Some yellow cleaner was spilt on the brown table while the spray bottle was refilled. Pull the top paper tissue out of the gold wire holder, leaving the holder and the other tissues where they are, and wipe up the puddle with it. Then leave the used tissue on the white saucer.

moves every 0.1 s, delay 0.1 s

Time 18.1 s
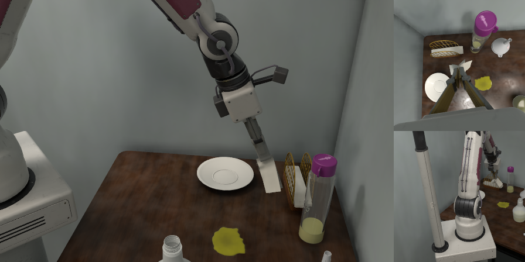C530 R535614419538593505505504400002

R489538447497505503500
R491546455497505503500
R493551465
R495551478
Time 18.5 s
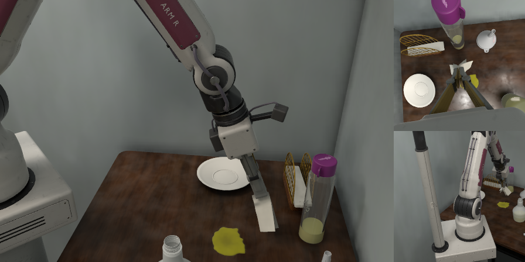C530 R532626405535594501500501400002

R497546488
R499541495
R499536498
R499532499
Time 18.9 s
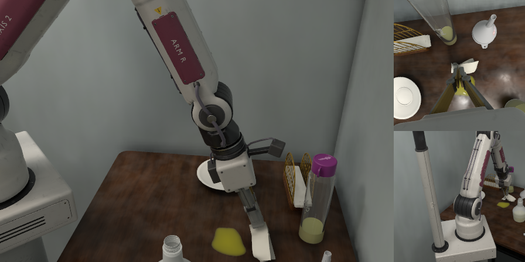C530 R531640401534594500499500400002

R499526500
R500517500
R500509500
hold
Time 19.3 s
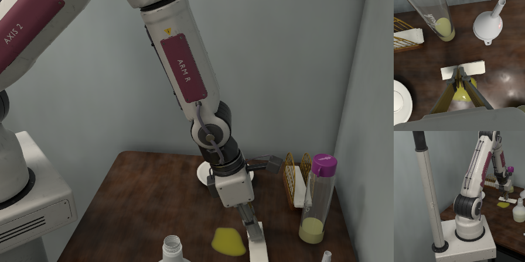C530 R531648401534594499499500400002

hold
R500501500
hold
R499501500
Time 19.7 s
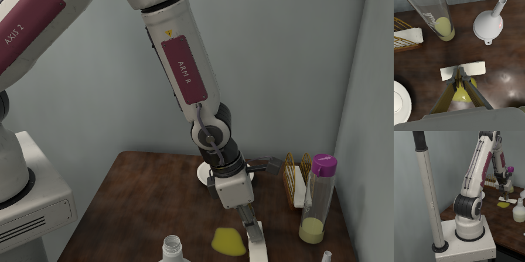C530 R531649401534594499499500400002

R495501500
R489502500
R485502500
R483501501
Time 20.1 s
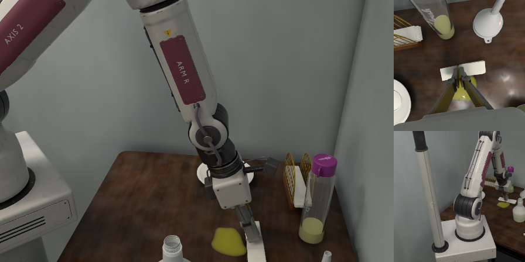C530 R528649401535594499499500400002

R482501501
R482501500
R482501500
R482501500
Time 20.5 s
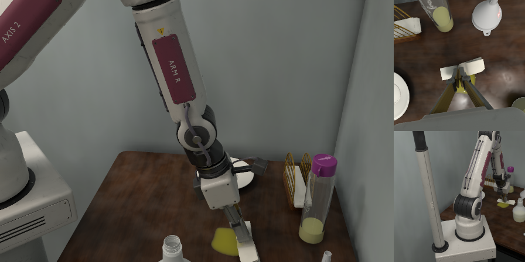C530 R523649401535594500499500400002

R482500500
R482501501
R482500501
R482501501
